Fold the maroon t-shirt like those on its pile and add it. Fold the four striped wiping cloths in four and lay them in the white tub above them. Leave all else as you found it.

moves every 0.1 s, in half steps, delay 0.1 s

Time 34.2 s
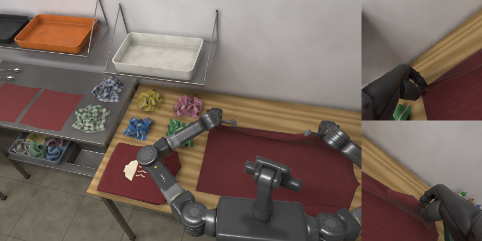C552 R629802448505598517527482595000t517544622i521559625m504558624r488554621l472556609e674781359 L516810483504599514477515404000t512451620i521445626m504442626r488451622l472449609e438779416

R492528468510498496500 L494516482510500498500
R492530470510498498500 L494518482510500496500
R492532470510498498500 L494520484510500496500
R494534472510498496500 L494520484510500496500
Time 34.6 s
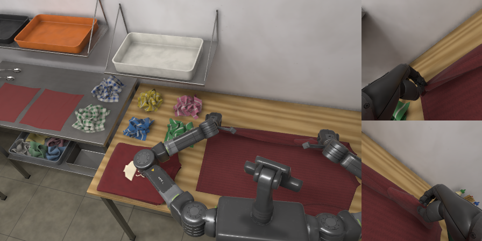C552 R628808442506597524525475594000t517544622i521559625m504558624r488554621l472556609e676782352 L515814480505598521477522405000t512451620i521445626m504442626r488451622l472449609e435783413

R494538474512498496500 L494522486512500498500
R494538476510498498500 L494522486510500498500
R494532482508498498500 L496520488508500498500
R496524486506498498500 L496514492506500498500
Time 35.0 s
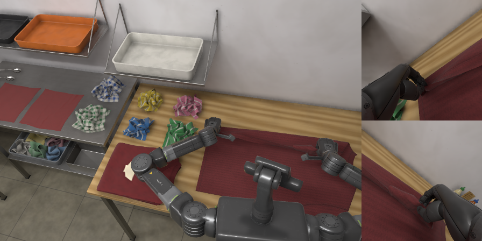C552 R627816437508595531523468592000t517544622i521559625m504558624r488554621l472556609e677783346 L515818478507596528478528407000t512451620i521445626m504442626r488451622l472449609e432786410

R496512492 L498508494
R498504496
hold
hold
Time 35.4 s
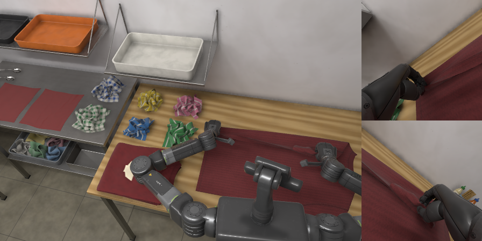C552 R627818436508594533522466591000t517544622i521559625m504558624r488554621l472556609e677783344 L515820477507595530478530407000t512451620i521445626m504442626r488451622l472449609e432787410

hold
L500496506
R500496500 L502496512
L504494516
R500494502 L504494516
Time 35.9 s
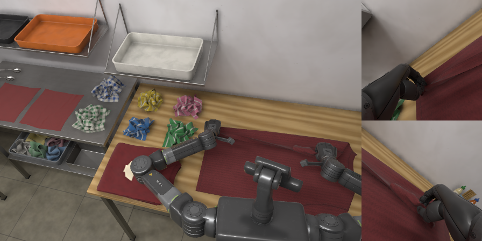C552 R627818437508594533522466591000t517544622i521559625m504558624r488554621l472556609e677783345 L515820479507595529478530407000t512451620i521445626m504442626r488451622l472449609e433787411

L504494516502500500500
L502494516
R500496500
L500496504
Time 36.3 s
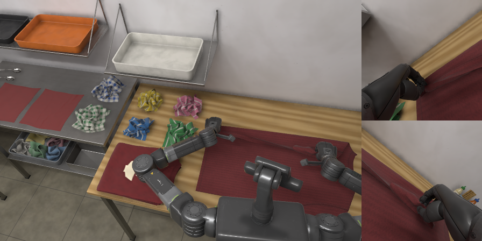C552 R627818437508594533522466591000t517544622i521559625m504558624r488554621l472556609e677783345 L516819482507595530478531408000t512451620i521445626m504442626r488451622l472449609e434787412

hold
hold
L498498498
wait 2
R498496496 L498496496
Rt500511496m500497499 L498496494t506483491i498517492m501510495r499498500l500498500
R498494494t500507497i500492497m500498499r500502500l500501500 L498494494t504500500i499506497m500504498r499493500l500495500
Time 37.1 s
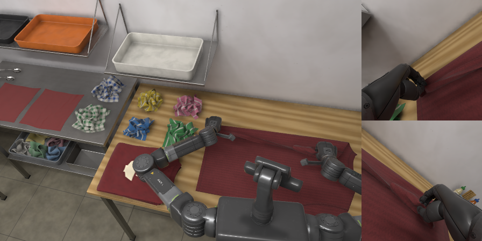C552 R627818437508594533522466591000t517544622i521559625m504558624r488554621l472556609e677783345 L516819482507595530478531408000t512451620i521445626m504442626r488451622l472449609e434787412

R498494494t499496501i500498499m500501500r500505500l500505500 L498494494t504511503i500499499m500501499r500492500l500491500
R498492494t498489502i500503500m500504500r500508500l500507500 L498494496t505518504i502493499m501497499r501492499l500489500
R498494494t498489502m500503500r500506500 L498494496t505515504i501496500m501500499r500496500l500495500
R498494494t499486502i500507501m500506501r500507500l500507500 L498494494t502513502i501492500m500494500r500492500l500493500
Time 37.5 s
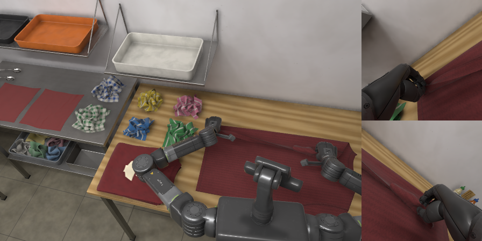C552 R627817436508594533522466591007t516538623i521560625m504560625r488560621l472562609e677783344 L516818481507595530478531408008t515463624i521441625m504441625r488442621l472439609e434787412

R498494494t500494501i500503500m500503501r500503500l501503500 L498494494t500504500i500497500m500497500r500495501l500497500
R498494494t500494500i500505500m500505500r500506500l501506500 L498494494t499505500i500494500m500493500r500492500l501492500e496492500
R498494494t500499500i500502500m500502500r500502500l500502500 L498494494t499500499i500498500m500498500r500497500l500497500
R498494494t500495500i500506500m500505500r500506500l500506500 L498496494t500505500i500494500m500494500r500494500l500493500
